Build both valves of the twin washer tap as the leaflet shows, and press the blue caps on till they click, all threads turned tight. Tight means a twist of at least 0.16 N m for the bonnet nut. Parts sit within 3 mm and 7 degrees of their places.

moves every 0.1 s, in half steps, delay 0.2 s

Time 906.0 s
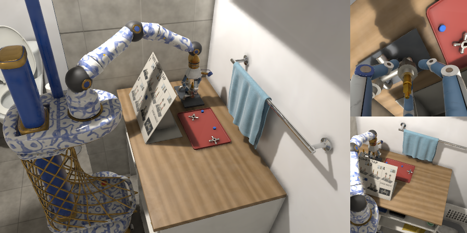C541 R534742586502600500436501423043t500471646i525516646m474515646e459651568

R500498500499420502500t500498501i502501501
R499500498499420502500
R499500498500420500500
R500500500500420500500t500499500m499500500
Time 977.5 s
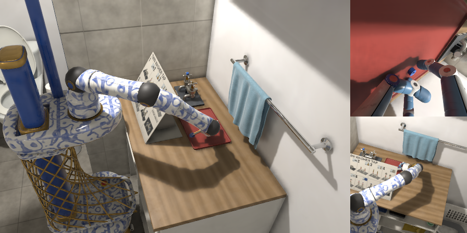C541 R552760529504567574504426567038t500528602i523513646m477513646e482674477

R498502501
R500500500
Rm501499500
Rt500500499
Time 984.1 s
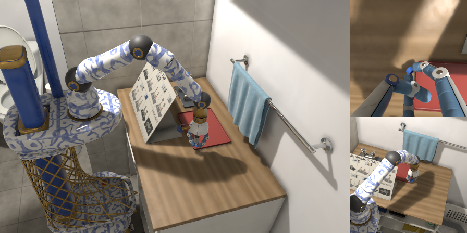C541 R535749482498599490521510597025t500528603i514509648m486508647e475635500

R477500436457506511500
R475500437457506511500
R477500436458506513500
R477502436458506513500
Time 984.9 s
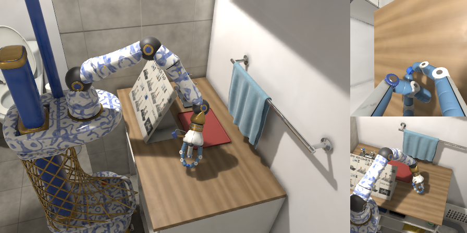C541 R524748453480576438524565572025t500528603i514509648m486508647e482647518

R483524451475504507500
R488532468487502504500
R494536487
R497528497
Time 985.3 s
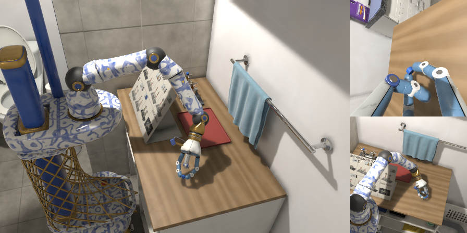C541 R519750440472558424520581554025t500528603i514509648m486508647e486660520

R500518500
R501508502
hold
hold
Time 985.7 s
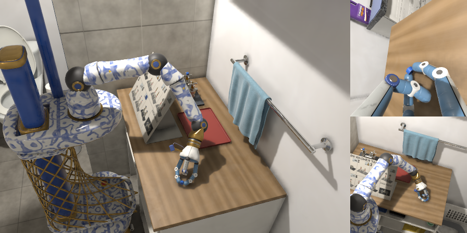C541 R518756438471556423520583553025t500528603i514509648m486508647e488666520

hold
R502500491
R505500482
R506500471
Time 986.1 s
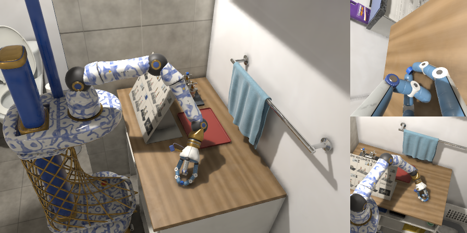C541 R519757438471556423520583553025t500528603i514509648m486508647e488666520

R506502465498500501500
R508502464
R509500466
R507500473
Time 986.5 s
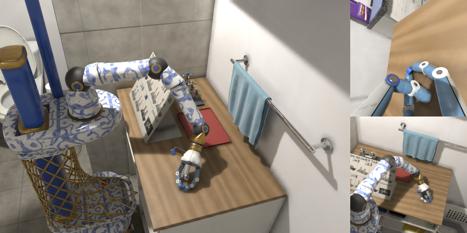C541 R520757432471556422519583552025t500528603i514509648m486508647e488668516

R505500482
hold
R501500498
hold
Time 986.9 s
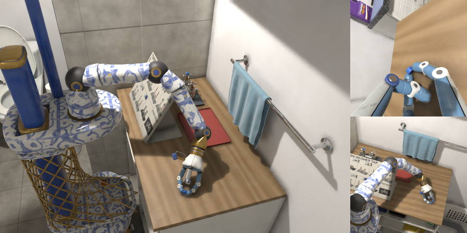C541 R521757427471556422519583552025t500528603i514509648m486508647e489670512

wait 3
R500502500
hold
R500502500
R500502500
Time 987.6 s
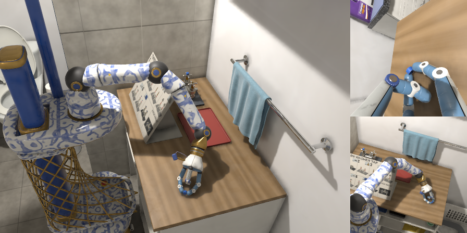C541 R521757427471556422519583552025t500528603i514509648m486508647e489670511

hold
R498502501
R498502501
R500504500
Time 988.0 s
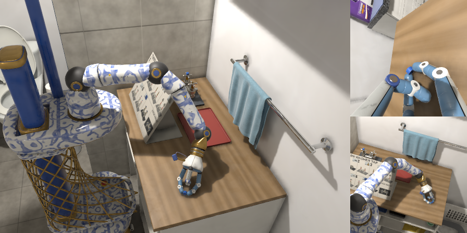C541 R521758427471556422519583552025t500528603i514509648m486508647e489671511

hold
R500502500
R500502500
R500502500
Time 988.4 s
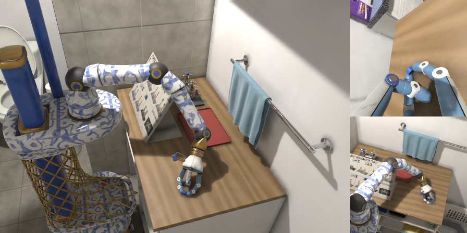C541 R521758427471556422519583552025t500528603i514509648m486508647e489671511

R500502500t500500499i499498499m502499500
R500500500i500499499m502499499
Rm503499498
Rt500500501i499500499
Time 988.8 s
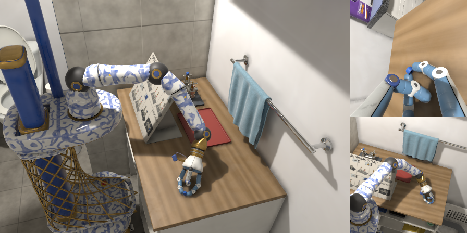C541 R521759427471556422519583552024t500528602i514508647m486508647e489672511

Ri497500499m504500499
Ri495500498m503501499
hold
R500498500
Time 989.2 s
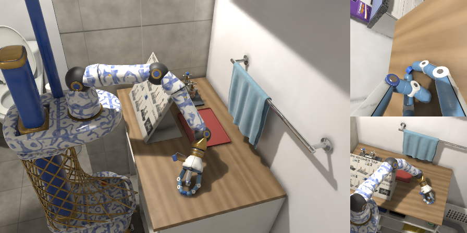C541 R521759427471556422519583552024t500528603i516508647m487507646e489672511

R500496500
R500496500
hold
R500498500
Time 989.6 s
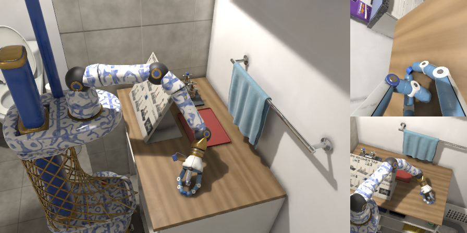C541 R521759427471556422519583552024t500528603i515508647m486508646e489671511

hold
hold
Rt500500499i502501500m498501500
hold
Rm498501500
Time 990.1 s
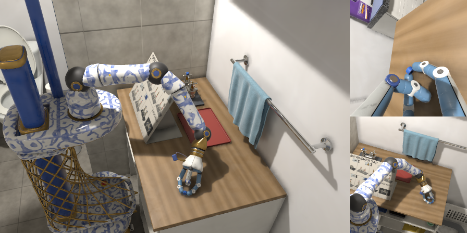C541 R521758427471556422519583552024t500528603i515508647m486508646e489671511

Ri502501500m498501500
Ri502501500m498501500
Ri502502500m498501500
Ri502502500m497501500
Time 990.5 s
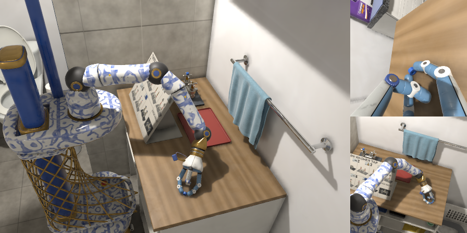C541 R521758427471556422519583552028t500528602i517509647m484509646e489671511

Rt500500499i502502500m497502500
Ri503502500m497502500
Rt500500501m497502500
hold
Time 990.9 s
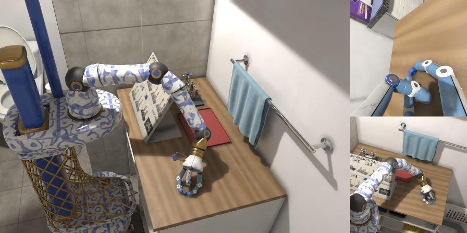C541 R521758427471556422519583552032t500528601i519511647m481511646e489671511

Ri502501500
Ri502501500
Rt500500499i503501500m499501501
R501498502
R501494504i502501501
R501492504502500499500t500500501i500500501m499501501
R501492504512500497500t500500501i498500500m500501500
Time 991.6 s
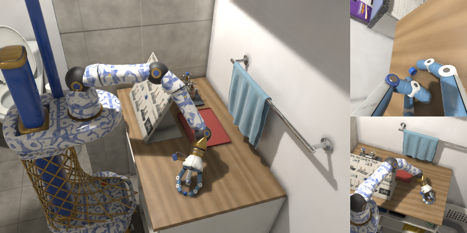C541 R522758427471556422519583552037t500528602i523513646m478512647e489671511

R499492502522500491500m500500499
R497490497534500488500
R497490497545500484500t500500499i499499500m500499500
R496492495551502483500
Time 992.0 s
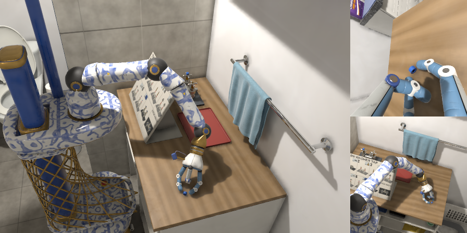C541 R522757428473563427522578559037t500528603i522513647m478513647e488665509

R496492495553502480500
R498492494553500480500t500500501
R498492494553500480500t500500501
R498492492553502480500
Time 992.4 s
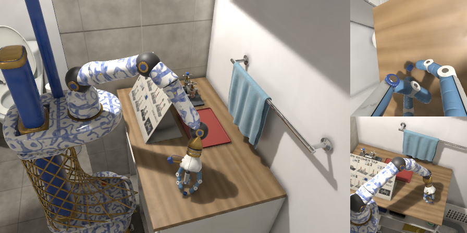C541 R521756428482586453530551581036t500528602i521512647m478512647e481650492

R498494492554502480500
R498496492554500480500t500500499
R498496492553500480500
R498496494553500480500
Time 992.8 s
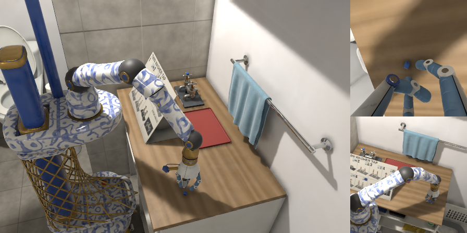C541 R522754428497600492535508593036t500528603i521512647m478512647e469645470

R498498494553500480500t500500501
R496498495545500484500t500500501
R497500497532500488500
R499500498519500492500
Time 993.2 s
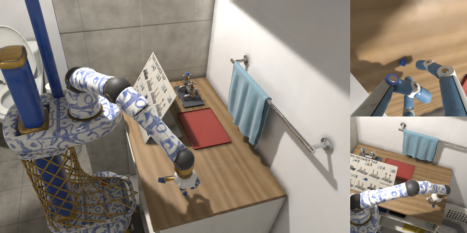C541 R522753427511596528533470590036t500528602i521512647m478512647e458652452

Rt500500499
hold
hold
Rt500500501i502501500m499501500
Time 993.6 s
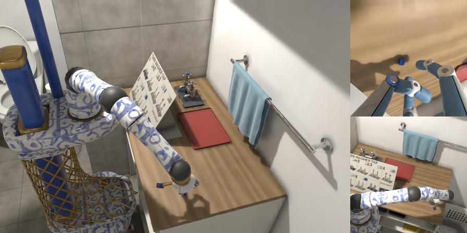C541 R521753427515591538531459586036t500528602i521512647m478512647e455659446

Rt500500501
hold
hold
Rt500500499
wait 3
Rt500500501
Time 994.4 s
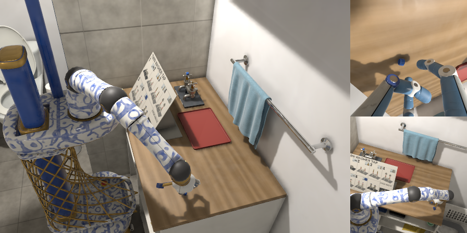C541 R521753427515591538531459586038t500529602i523513647m477513647e455659446

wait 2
Rt500500499
R500498500
R499484498
R498474494502500499500t500500501
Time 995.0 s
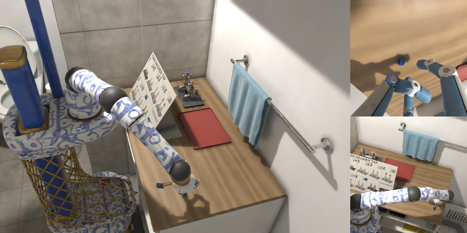C541 R521753427515591538531459586038t500529602i523513647m477513647e455659446

R499492484517492495500t500500501
R499518475533486490500
R499532482527490492500
R496528495t500500499
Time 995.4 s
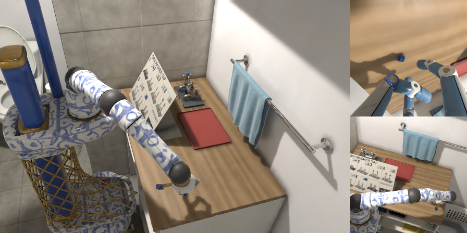C541 R521749426515589543529455584038t500529602i523513647m477513647e455662445

R499516502
hold
Rt500500501
Rt500500501
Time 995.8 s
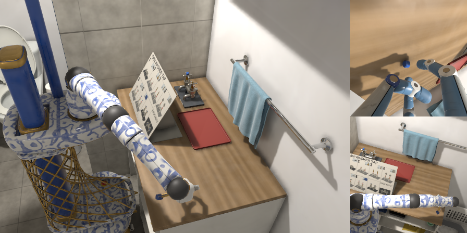C541 R521755423516583554524444579038t500529602i523513647m477513647e456677443

R498502501
R498516499500498500500
R498530499500496500500t500500499
R500528500
R500518500
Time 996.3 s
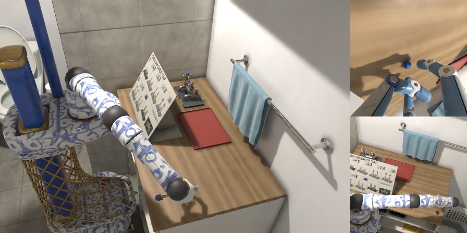C541 R520756423516583554523444580038t500529603i523513647m477513647e456679443

Rt500500501
hold
R500500500
hold
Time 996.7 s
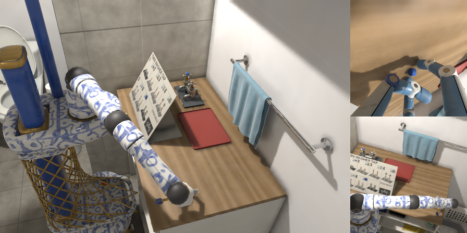C541 R520760423515583554522444580038t500529602i523513647m477513647e457683444

Rt500500499
hold
R500502500
R500504500
R500500500
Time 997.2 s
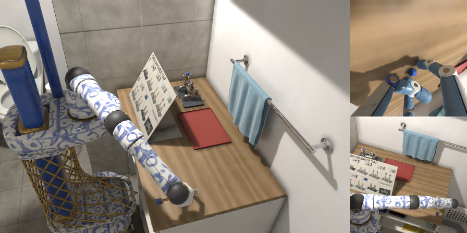C541 R520760423515583554522444580038t500529602i523513647m477513647e457683444

Rm499500499
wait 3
Rm500500501
Rt500500501i499500499
R500496500
R501494502i500500499
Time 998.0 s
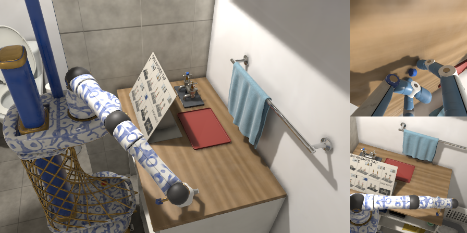C541 R520761423515583554522444580039t500529602i523513647m476514646e457684444

R500494500i501500500
Rt500500499
hold
hold
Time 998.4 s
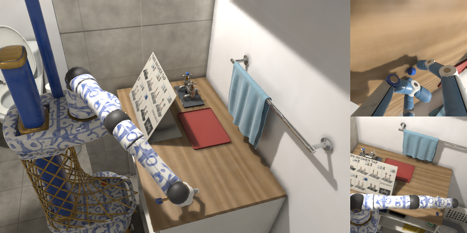C541 R520760423515583554522444580038t500529603i523513646m477513647e457683444

Ri498499501m503498500
Rt500500501m502499501
Rm502499501
Ri498499500m502499500
Rt500500499i498499500m502499500
Ri498499500m503498500
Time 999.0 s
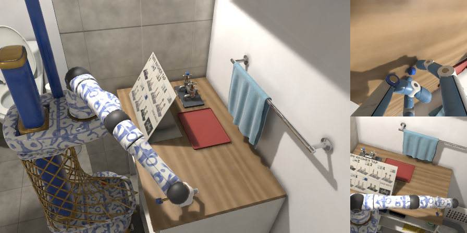C541 R520760423515583554522444580036t500529603i522512647m478512648e457683444

Ri498499500
Rt500500501i498499501m503498500
Ri498499501m503498500
Ri498499500m504498499
Ri496498499m504498499
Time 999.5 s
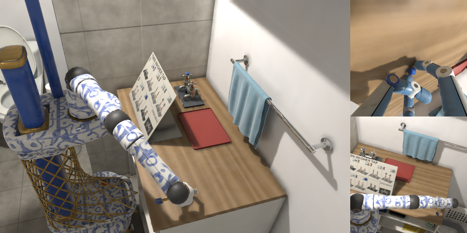C541 R520760423515583554522444580032t500529602i519511647m482510648e457683444

Rt500500499i496498499
Rt500499499
Ri497499500
Ri497498499m502499499
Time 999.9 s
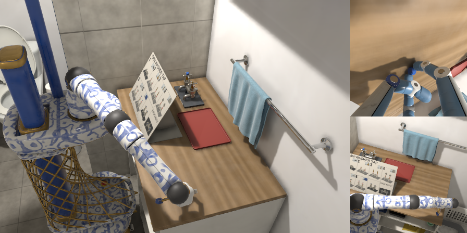C541 R520760423515583554522444580027t500529603i516509647m486508647e457683444

Rt500500501i496498499m503499499
Ri496498499m504498499
Ri495498498
Rt500500499
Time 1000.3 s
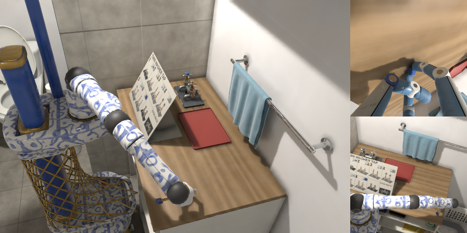C541 R520760423515583554522444580025t500528602i515508647m486508647e457683444

Rm504499498
Rm505500498
hold
hold
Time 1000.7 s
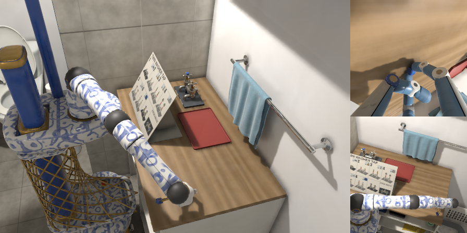C541 R520760423515583554522444580024t500528602i514508647m486507647e457683444

hold
hold
R501498502
R500496500
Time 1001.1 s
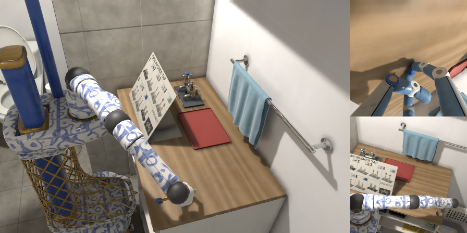C541 R520760423515583554522444580024t500528602i514508647m486508647e457683444

R500496500
R500496500
hold
hold
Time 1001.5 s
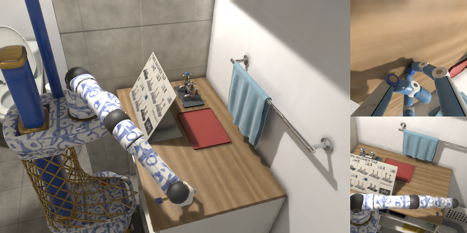C541 R520759423515583554522444580024t500528602i514507647m486508647e457682444

hold
hold
Rt500500499i499501500m500500499
hold
Rt500500501i498501499m501500499
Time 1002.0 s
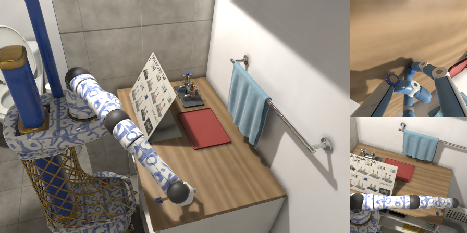C541 R521759423515583554522444580024t500528602i514507647m486508647e457682444

Ri497501499m502500500
Rm504500500
Ri496500498m504501500
hold
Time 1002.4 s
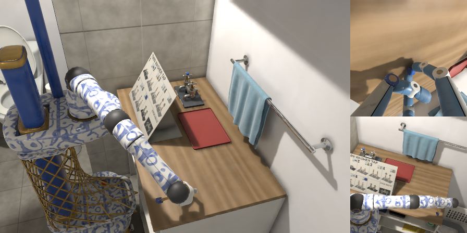C541 R521759423515583554522444580025t500528602i514508647m485508647e457682444

hold
hold
R500498500
R500496500498500501500
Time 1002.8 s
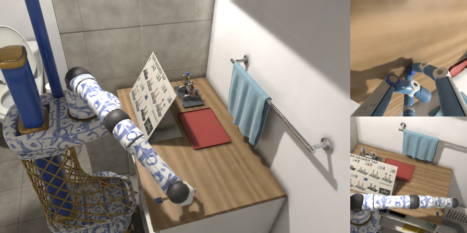C541 R521759423515583554522444580024t500528602i513509646m486509648e457682444

R500492500490500503500
R501490502481500506500
R499488504469500509500
R499488504460500512500
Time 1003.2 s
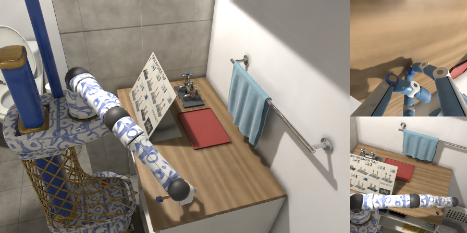C541 R521758423514586550523448582024t500528602i513509646m486509648e456679444

R499486504453500512500
R501486504453500512500
R502488506454500514500
R504492507454500514500
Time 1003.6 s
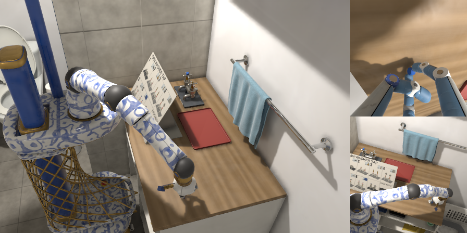C541 R520756423507597523526477594025t500528602i513509646m486509648e459659449

R505496509454500514500
R502498508454500514500
R502500508452498514500
R504502507452500514500
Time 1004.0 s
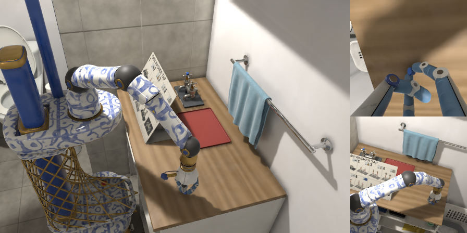C541 R521755424497599490527510596024t500528603i513509646m486509648e466647464

R505504509452500514500
R502504508454500514500
R502504508462500511500
R502506506471500509500
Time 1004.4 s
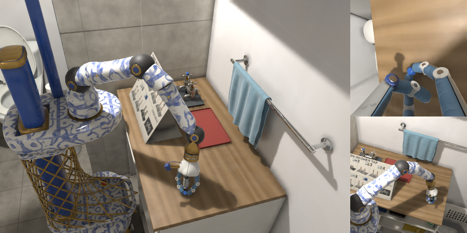C541 R521756424488590458525544587025t500528602i513509646m486509648e477646483

R502506501483500505500
R502506501
hold
R498504501
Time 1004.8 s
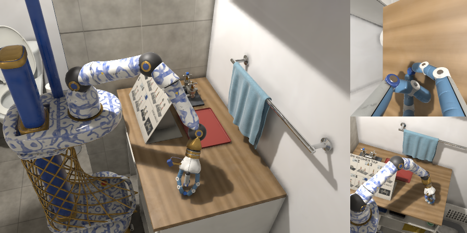C541 R521757425484581443523559578024t500528602i513509646m486509648e483652496

hold
R500500500
hold
hold
hold
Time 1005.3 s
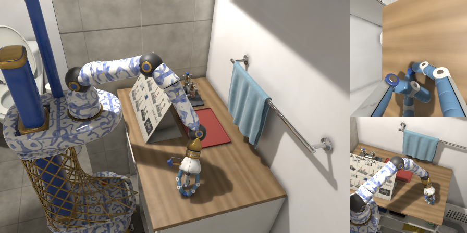C541 R521757425484581443522559578024t500528602i513509646m486509648e483653496

R500502500
hold
R500502500
R500502500
R500502500
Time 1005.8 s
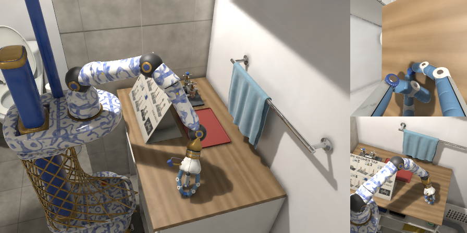C541 R521757425484581443522559578025t500528602i513509646m486509648e483653496

R500502500
R500502500
R500502500
R500502500
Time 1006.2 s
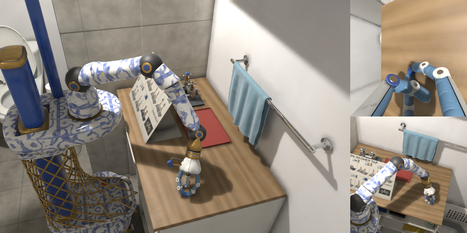C541 R521758425484581443522559578024t500528602i513509646m486509648e483653496

R500500500i500498501m501498499
Ri500496500
Ri499496500
Rm501499499
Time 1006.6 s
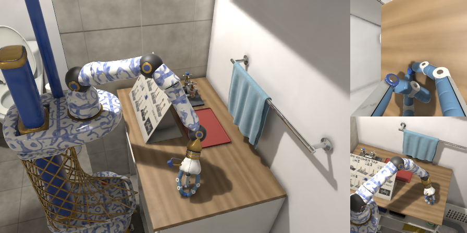C541 R521758425484581443522559578025t500528602i514508647m486508647e483654496

Rt500500499i497499499
Ri496502499m501499499
Ri496503499
R498498501t500500501i498504499
